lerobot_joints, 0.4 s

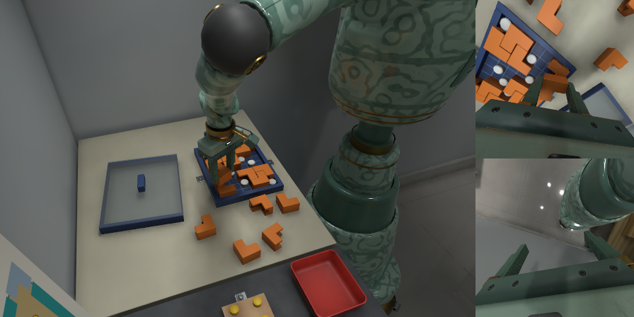R joints -2 60 -54 119 68 -86 80, 130 -282 784, -26 4 -96, 3 100 3, 110. L joints 38 82 -88 115 68 -56 57, 237 415 829, 0 0 -100, 9 100 0, 45. Torso joints 424. Base. Camera -202 898 1410, 48 -60 -64, -78 -63 0
{"right_j1.pos": -1.6, "right_j2.pos": 59.6, "right_j3.pos": -54.4, "right_j4.pos": 119.4, "right_j5.pos": 67.9, "right_j6.pos": -86.5, "right_j7.pos": 80.2, "right_grip.pos": 100, "left_j1.pos": 37.6, "left_j2.pos": 81.7, "left_j3.pos": -87.7, "left_j4.pos": 114.6, "left_j5.pos": 68.1, "left_j6.pos": -55.6, "left_j7.pos": 56.8, "left_grip.pos": 41, "t1.pos": 424.3, "forward.pos": 0.0, "left.pos": 0.0, "turn_left.pos": 0.0}

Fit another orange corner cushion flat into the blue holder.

{"right_j1.pos": -1.6, "right_j2.pos": 59.7, "right_j3.pos": -54.4, "right_j4.pos": 119.5, "right_j5.pos": 67.9, "right_j6.pos": -86.5, "right_j7.pos": 80.3, "right_grip.pos": 100, "left_j1.pos": 41.0, "left_j2.pos": 71.3, "left_j3.pos": -91.5, "left_j4.pos": 119.9, "left_j5.pos": 63.1, "left_j6.pos": -67.1, "left_j7.pos": 50.9, "left_grip.pos": 40, "t1.pos": 423.9, "forward.pos": -0.1, "left.pos": 0.0, "turn_left.pos": 0.0}
